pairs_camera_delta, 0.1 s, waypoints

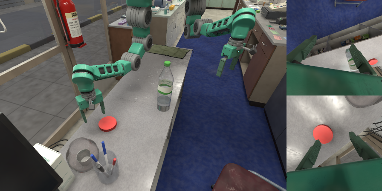R -250 105 821, 1 78 62, -80 38 -47, 88. L 431 -131 834, 1 78 63, -82 37 -44, 104. Base. Camera 729, -1 -78 -63

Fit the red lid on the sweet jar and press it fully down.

R: position x=+17 y=-9 z=+55 rotation rx=+0.1 ry=+0.4 rz=-0.3 grip=+16 | L: position x=+0 y=+0 z=+1 | base forward=+0 left=+0 turn_left=+0.1
